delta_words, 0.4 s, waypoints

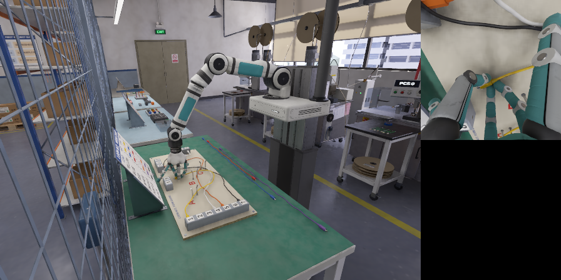R -201 617 1074, 0 100 0, 79 0 -62, 11, tips 0 -13 146, 112 -37 130, 8 11 146, -8 11 146, -111 -36 131. Base. Camera 1443, -1 36 93, 100 4 0

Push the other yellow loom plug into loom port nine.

R right 1 up 14 close 11t500520487i491503508m489486489r511486489l510503508 B500500500
